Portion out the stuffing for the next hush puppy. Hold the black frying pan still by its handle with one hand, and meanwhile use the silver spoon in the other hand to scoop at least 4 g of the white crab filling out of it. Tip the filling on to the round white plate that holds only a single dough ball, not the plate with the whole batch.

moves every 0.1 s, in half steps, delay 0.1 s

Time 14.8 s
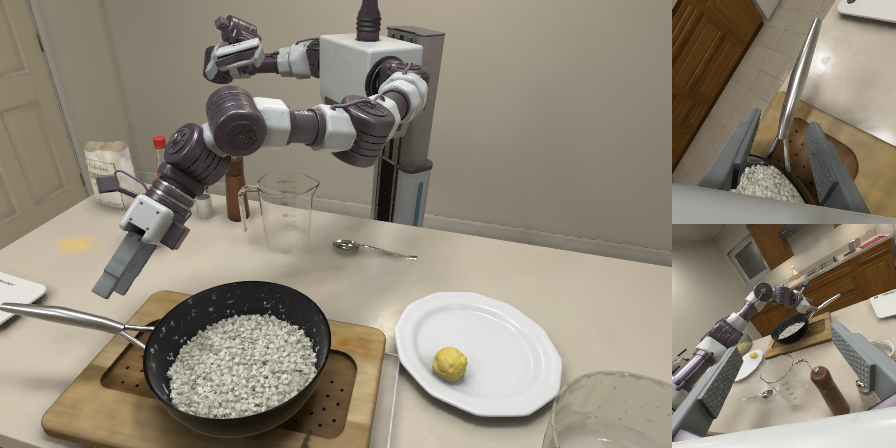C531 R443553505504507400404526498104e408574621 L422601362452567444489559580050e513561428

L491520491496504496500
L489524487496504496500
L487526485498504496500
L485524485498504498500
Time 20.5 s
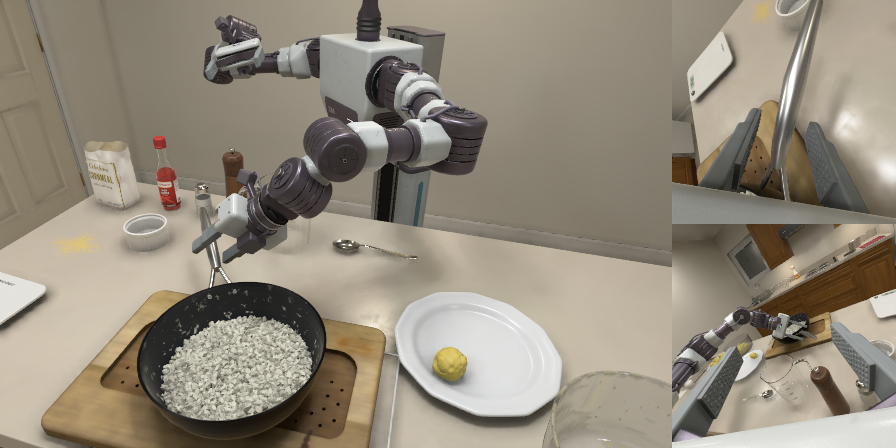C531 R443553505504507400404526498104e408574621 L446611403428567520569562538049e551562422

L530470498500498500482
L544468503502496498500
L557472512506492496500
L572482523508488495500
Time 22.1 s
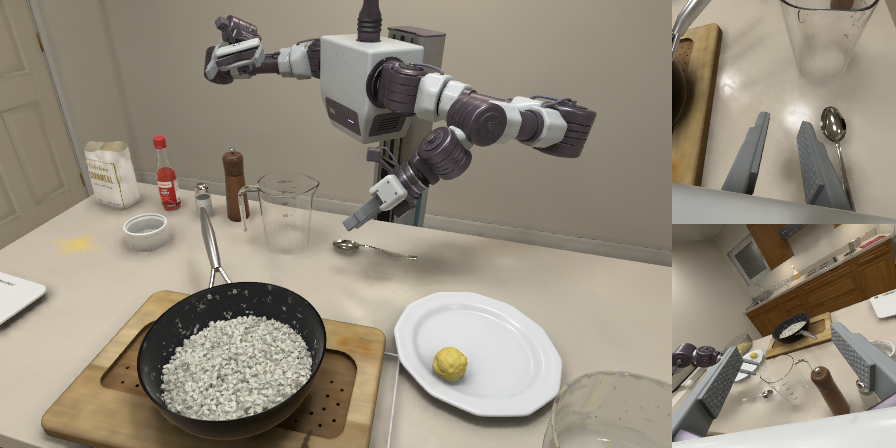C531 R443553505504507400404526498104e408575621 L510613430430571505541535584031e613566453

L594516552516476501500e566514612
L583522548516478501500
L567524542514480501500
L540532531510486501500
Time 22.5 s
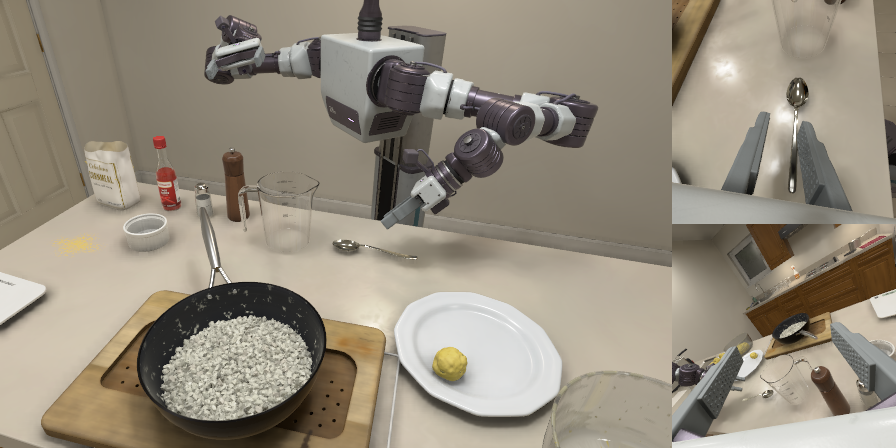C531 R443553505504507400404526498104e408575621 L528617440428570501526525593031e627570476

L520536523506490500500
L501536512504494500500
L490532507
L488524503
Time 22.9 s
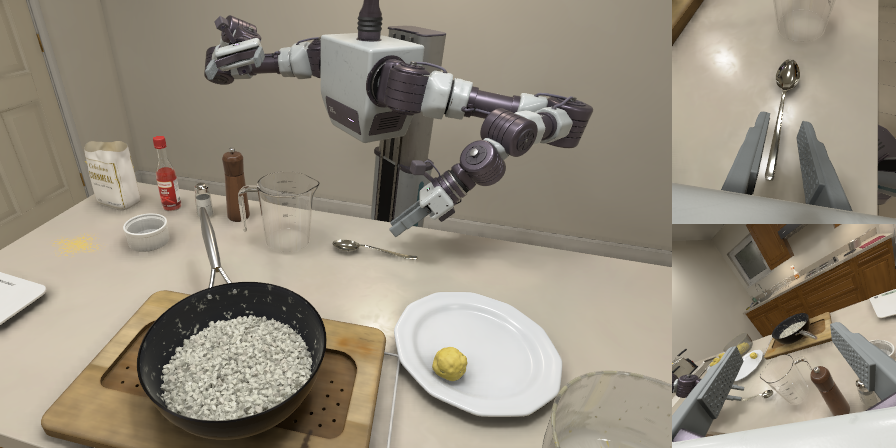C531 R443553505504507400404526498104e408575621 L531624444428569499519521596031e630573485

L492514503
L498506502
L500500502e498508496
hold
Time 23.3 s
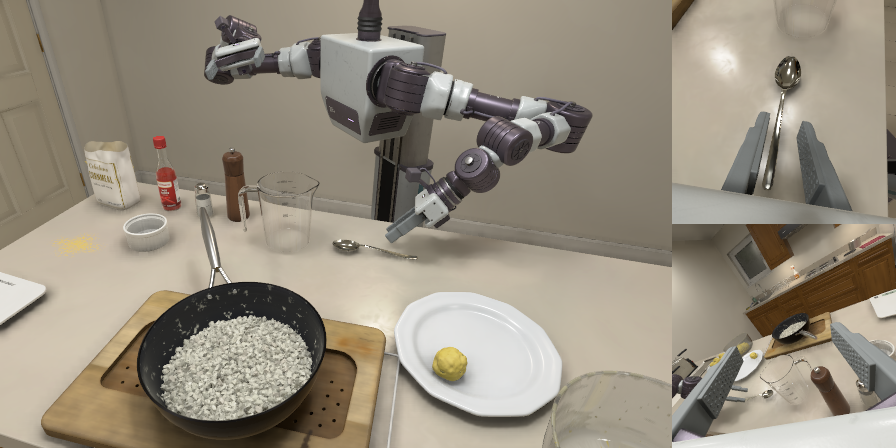C531 R443553505504507400404526498104e408575621 L530627444428569499519521596031e630575483

hold
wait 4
L500500502
hold
L500498502
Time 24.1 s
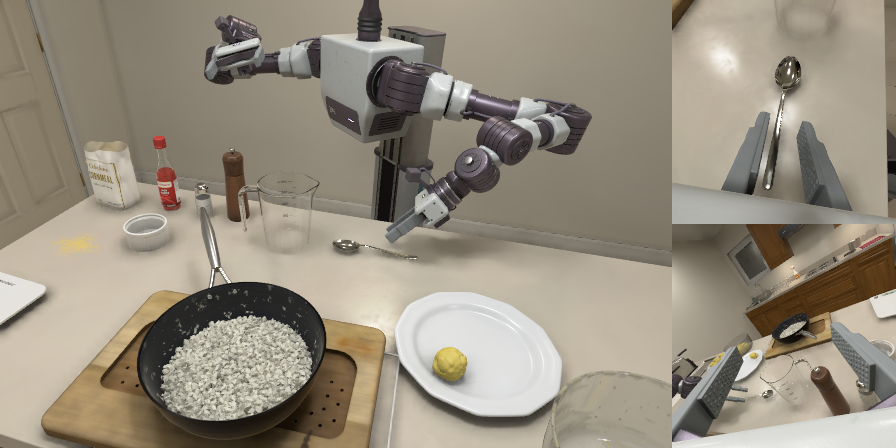C531 R443553505504507400404526498104e408575621 L530627444428569499519521596031e629576483

hold
hold
L496504502
L492508503
L484516501
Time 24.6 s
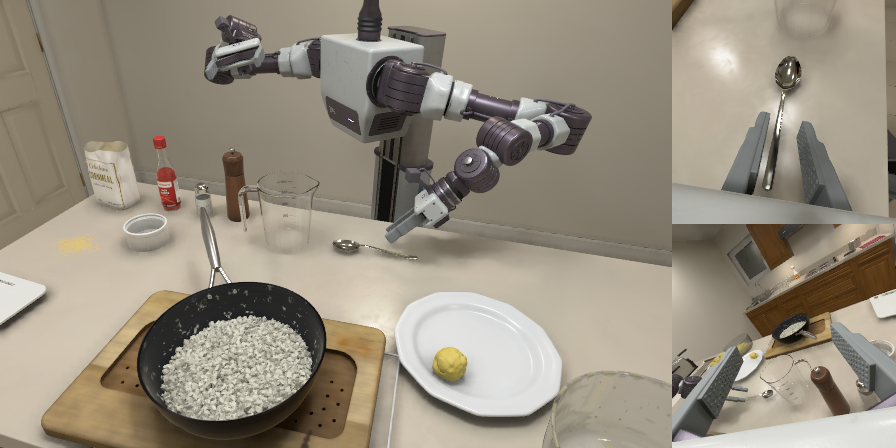C531 R443553505504507400404526498104e408575621 L529628444428569499519521596031e629576483

L480522501
L478524501
L480520501
L482516503
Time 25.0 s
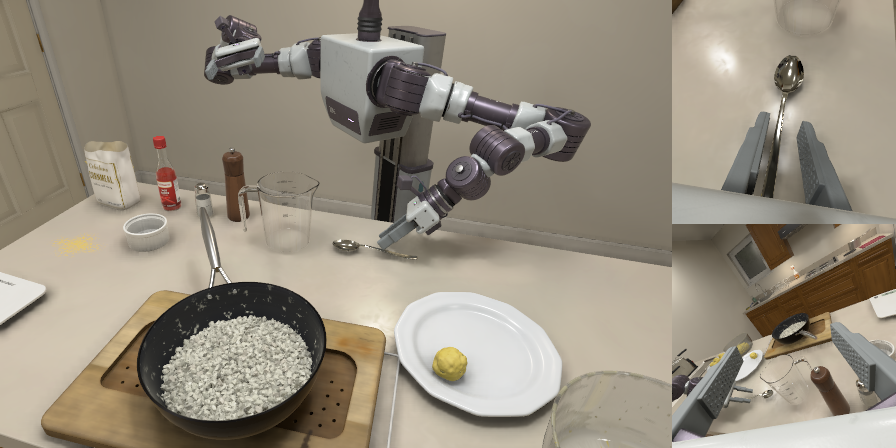C531 R443553505504507400404526498104e408575621 L525632444428569499519521596031e628578479

L486514503
L490510503
L494506502
hold
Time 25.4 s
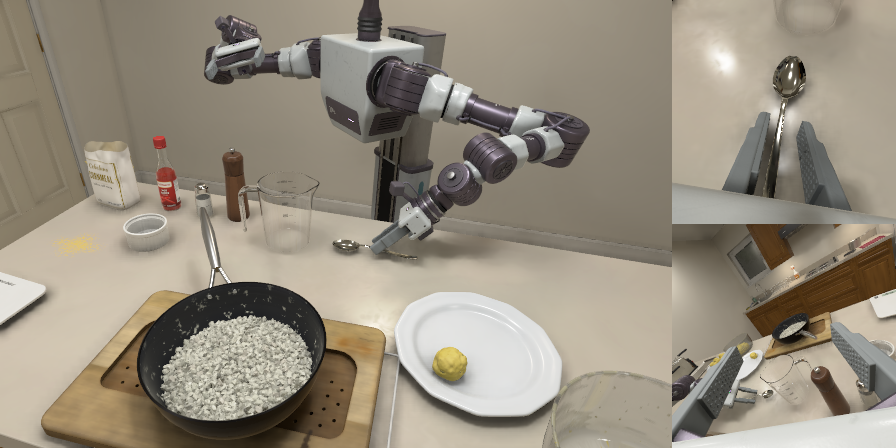C531 R443553505504507400404526498104e408575621 L522635444428569499519521596031e626580476

L496504500500500500469
hold
L496504500
hold
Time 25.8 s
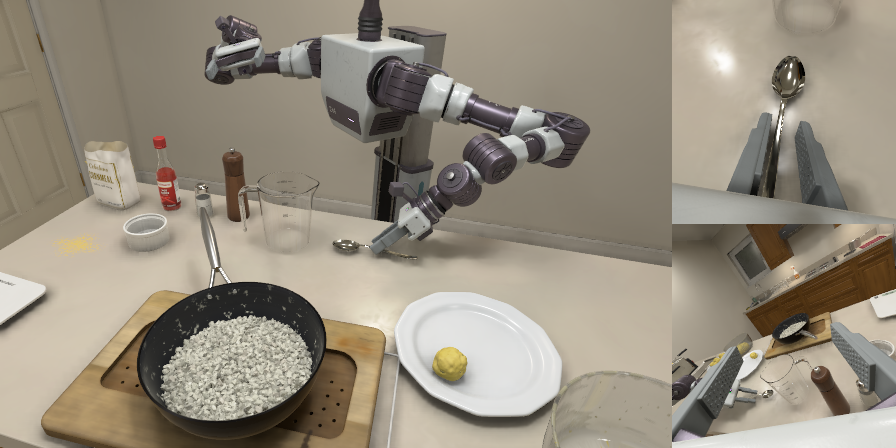C531 R443553505504507400404526498104e408575621 L522635444428569500520520596024e626580475

hold
hold
hold
hold
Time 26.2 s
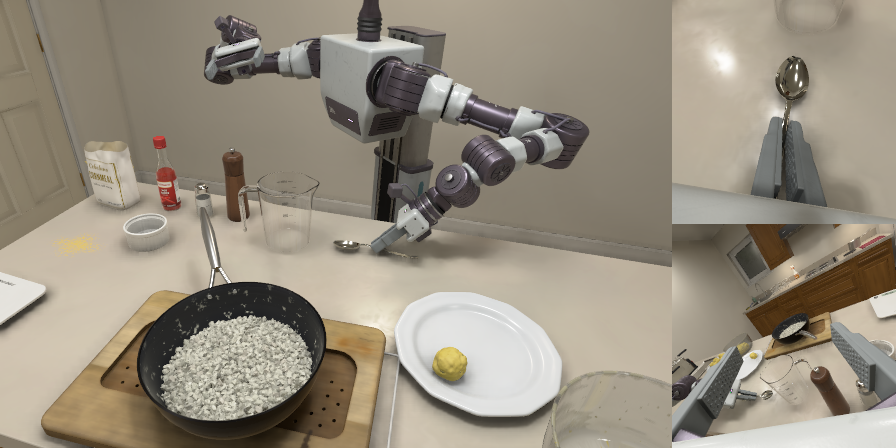C531 R443553505504507400404526498104e408575621 L522636444428569500519521596006e626580476

L500498502
hold
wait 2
R502502496502498502500 L504494504
R499506488 L506492504
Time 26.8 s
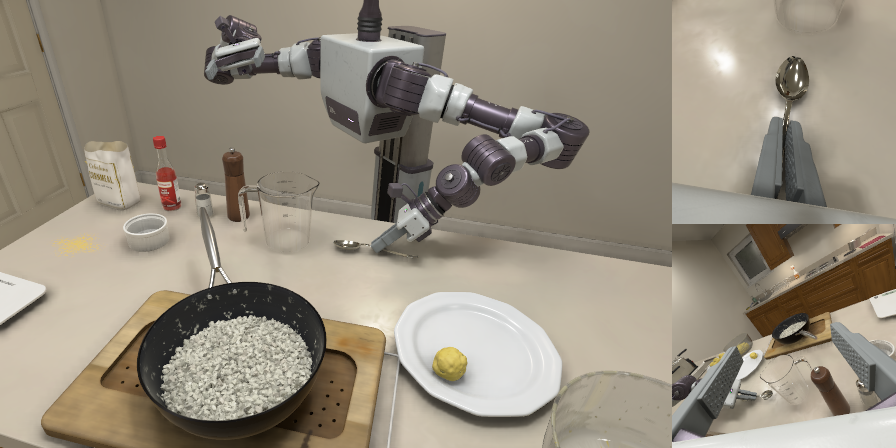C531 R443553504504507400404526498104e408575621 L522636444428569500519521596006e626580476

R499504490502498502500 L506492502e502476496
Le503452490
R502498504500500500500 Le501438484
Le499436484
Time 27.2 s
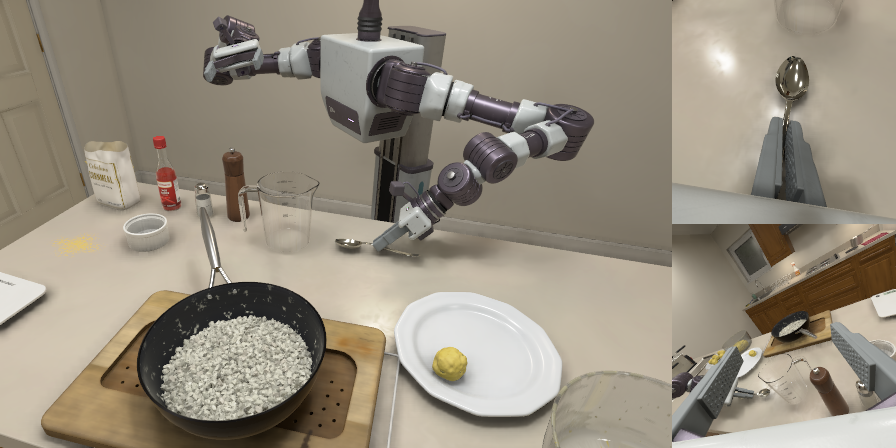C531 R443554502505509401403525497104e408575619 L522635443428569500519520596006e626575475

Le497436480
Le493438480
Le489440479
Le482444477
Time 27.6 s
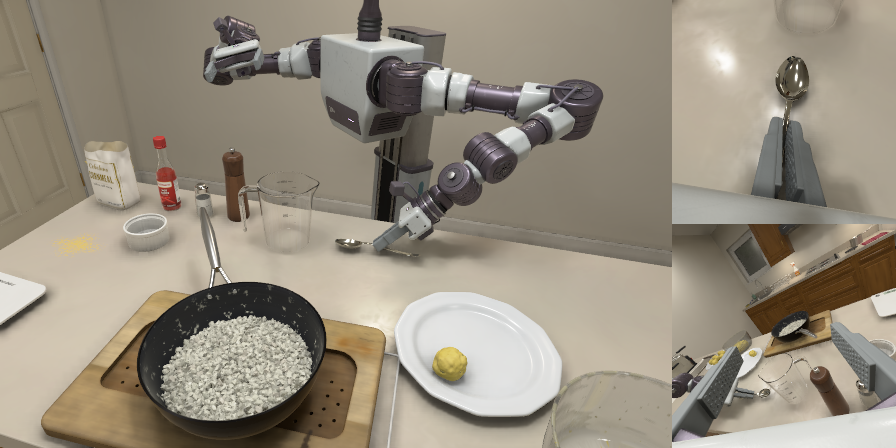C531 R443554502505509401403526497104e408575619 L522635444428569500519520596006e626562472

Le482446477
R500498504 Le478446475
Le474448474
R500500502500500500460 Le476452476
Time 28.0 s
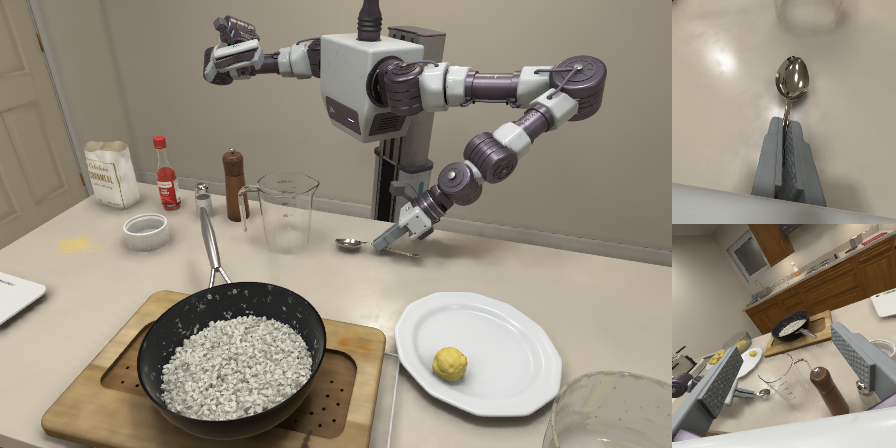C531 R443554502505509401403526497104e408575619 L523635444428569500519520596006e622550467

R499506486504496502460 L508490503
R497518462508492505460 L516478503
R496528440515488507460 L524460500
R493534426517486509461 L528450496500498500500
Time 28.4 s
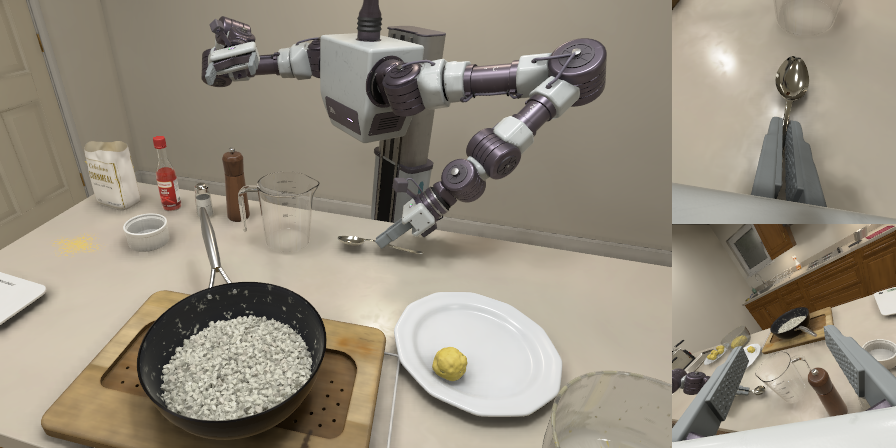C531 R442556497509513401403523495084e407575615 L524632444428569499519521596006e620542466

R490538418519484511500 L521442487500494498500
R490540414521484513500 L508440473498490498500
R490540412521484513500 L487442455498484496500
R490540412519484515500 L470446438498478496500e483484481
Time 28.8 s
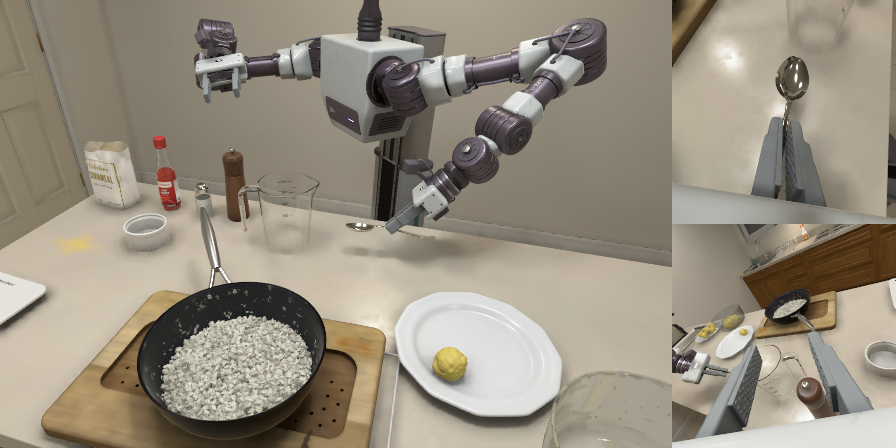C531 R440564479518528406402517486050e406574598 L528620439429570495514521597006e621534474

R490542412519484515500 L457450425498472494500e473490460
R488540415519484515500 L448452417495470492500
R488538415519484515500 L444454412495468492500
R488540417517486517500 L444460412495468492500
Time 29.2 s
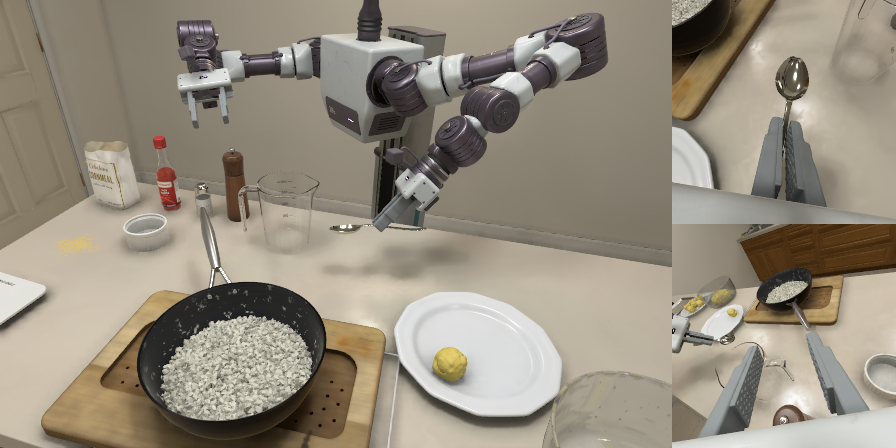C531 R438573460526543413403510476050e409569579 L518610423435574481496522597006e616531467

R490540416517486517500 L442462412497468492500
R491540420515486515500 L442464412497466492500
R493540430513488511500 L446468413497468492500
R498542440509492509500 L448470417497468492500
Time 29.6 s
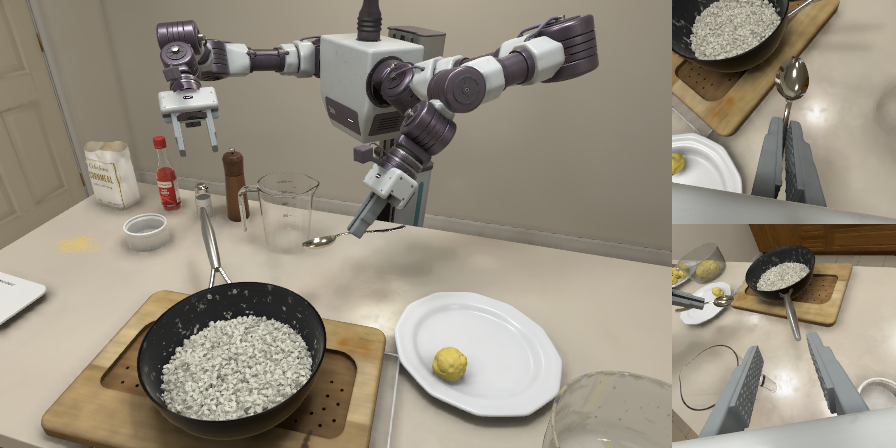C531 R436582443530555423406504466050e416559560 L506604404446577466475524594006e603529451

R501538454505496508500 L455476425497472492500
R506536466502498506500 L459480435500474494500e413484454
R508532473 L462482440500476494500e410460470
R510532477 L458482437500476494500e394448477
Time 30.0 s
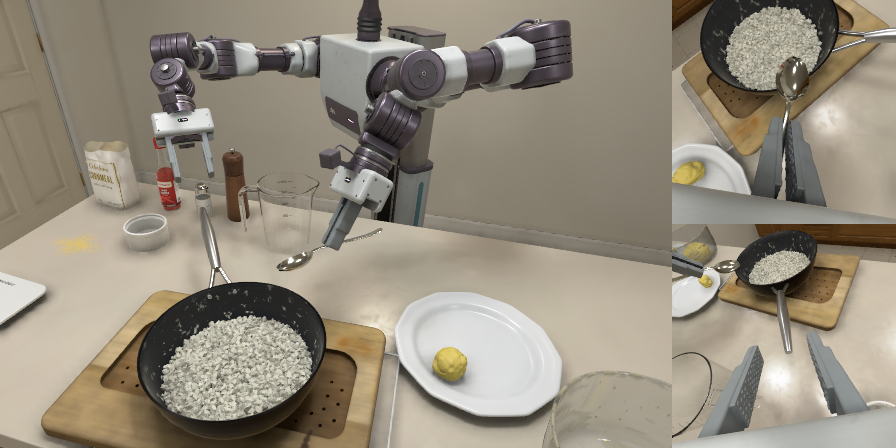C531 R437591433531560426407501462050e425556548 L497600388459580457458526587006e586530439

R509532481 L453484427499472492500
R507526485 L448486419499470492500
R505518492 L444490420499470492500
R504508496 L449492427500474494500e367494491
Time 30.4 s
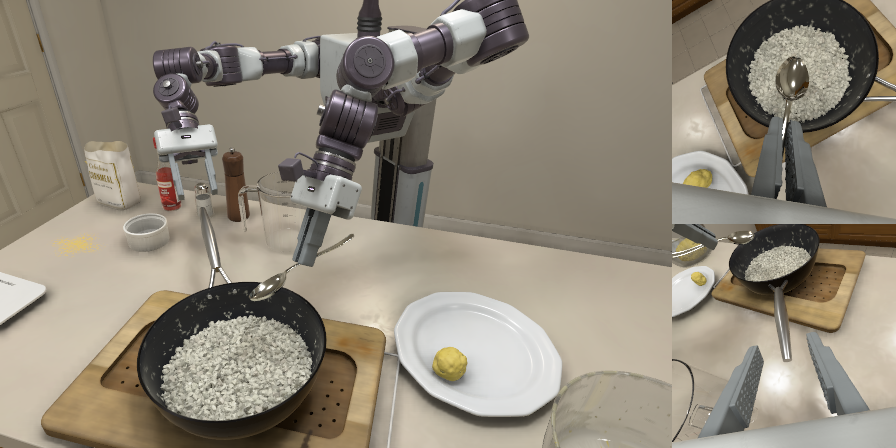C531 R438597428531560426407501463050e429559543 L487598372473583450443528577006e562519435

L458494439500478494500e381510492
R504498504 L471494456500484496500
L480494473500488498500
L489494489
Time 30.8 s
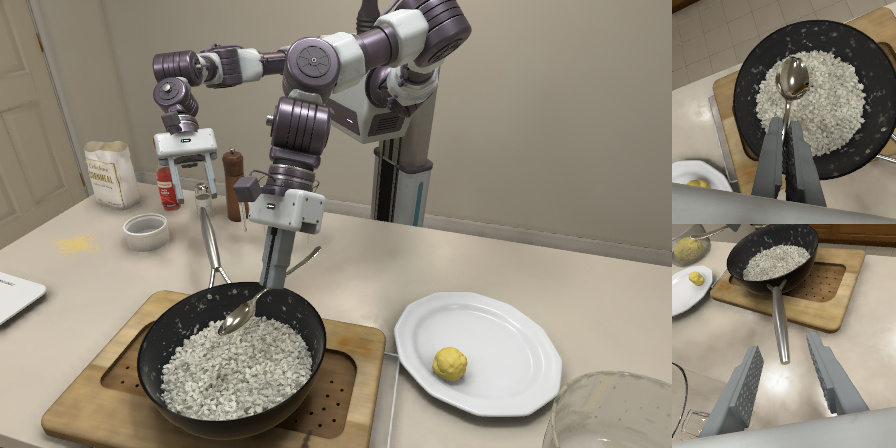C531 R438598427530560426407501463050e429559542 L479598360484584448433529568006e539519434

hold
L500494502498500500500
hold
hold
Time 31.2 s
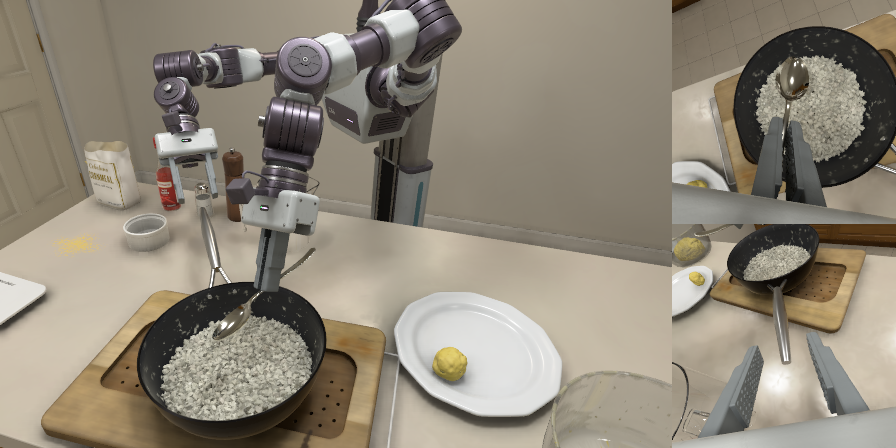C531 R438598427530560426407501463050e429559542 L478597358485584448432530567006e535519434

hold
hold
R503496508
R505496510 L502496504
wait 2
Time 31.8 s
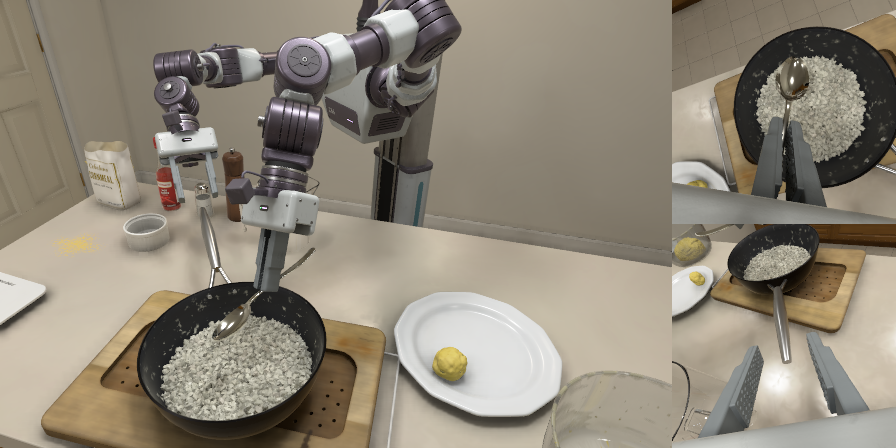C531 R438598428530560426407501463050e429560543 L478597358485584448432530567006e535519435

hold
R502502500
R506508496
R509516487
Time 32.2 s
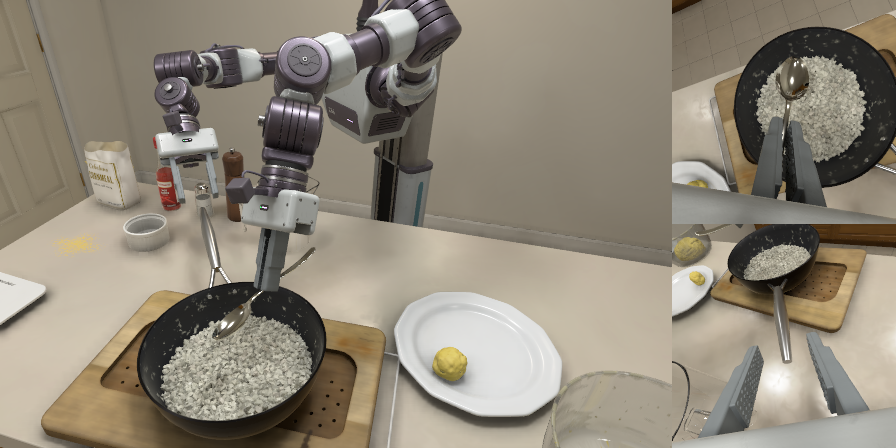C531 R438599427530560426407501463050e429560542 L478597358485584447432530567006e535519435

R513524481
R514526475
R514526473500498500500
R512524477 L502496504
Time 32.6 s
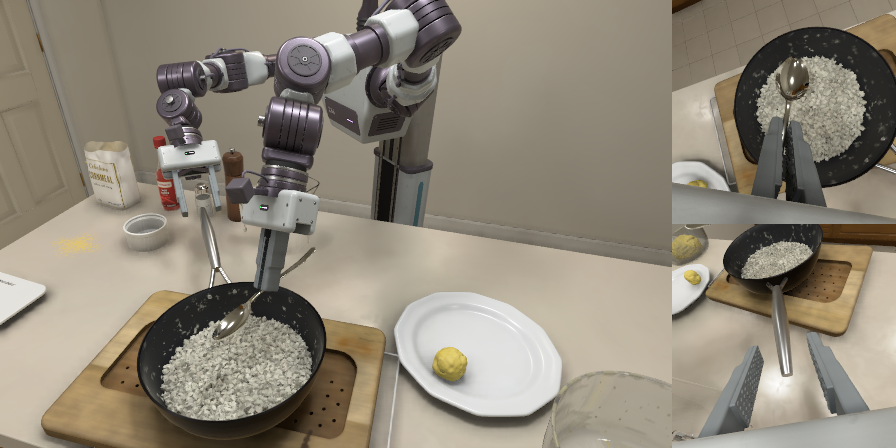C531 R441604422531560426407501463050e434561538 L478597358486584447432530567006e535519435

R511518483
R509510491
R506504498
R504500502
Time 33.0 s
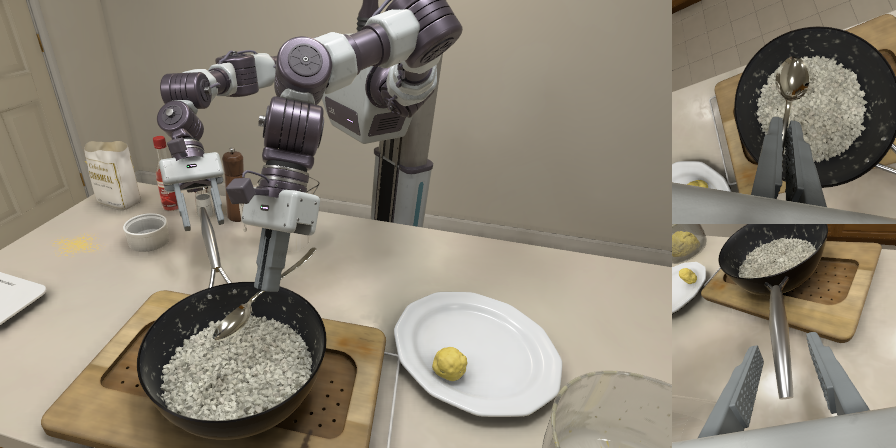C531 R442607418531560426408501462050e441561531 L478597358485584448432530567006e535519435

hold
hold
hold
R503498508500500500460
R503498508500500500460
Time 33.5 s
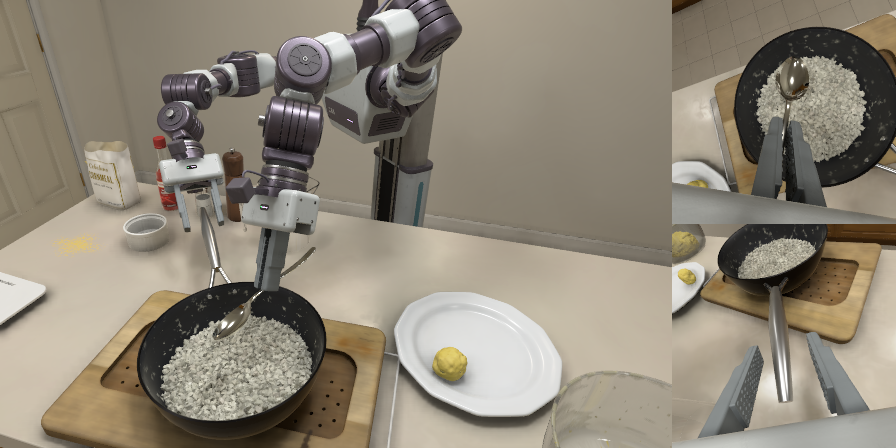C531 R442608417531560426408501462050e442561530 L478597358485584448432530567006e535519435

R505498508500500500460
R505498508
hold
R503498508500500500460
